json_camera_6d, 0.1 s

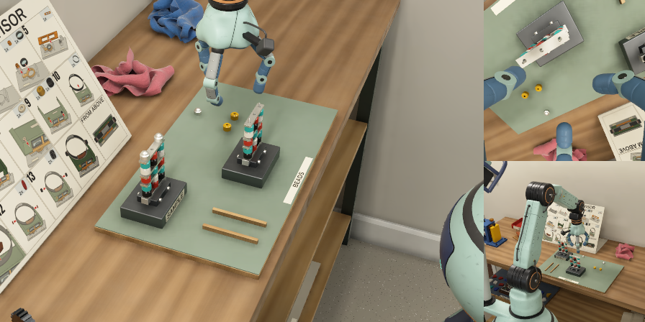R -24 -118 1198, -2 78 62, -99 7 -13, 70, tips 0 -51 147, 34 19 141, -34 19 141. Base. Camera 815, 4 -78 -62
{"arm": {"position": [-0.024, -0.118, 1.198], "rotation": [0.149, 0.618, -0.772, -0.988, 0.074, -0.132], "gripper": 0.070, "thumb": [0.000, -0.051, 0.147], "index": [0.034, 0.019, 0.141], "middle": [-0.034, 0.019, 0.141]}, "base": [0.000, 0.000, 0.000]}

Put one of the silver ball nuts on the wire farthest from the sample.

{"arm": {"position": [-0.041, -0.116, 1.201], "rotation": [0.343, 0.592, -0.729, -0.939, 0.189, -0.288], "gripper": 0.049, "thumb": [0.000, -0.040, 0.141], "index": [0.024, 0.013, 0.132], "middle": [-0.024, 0.013, 0.132]}, "base": [0.000, 0.000, 0.000]}
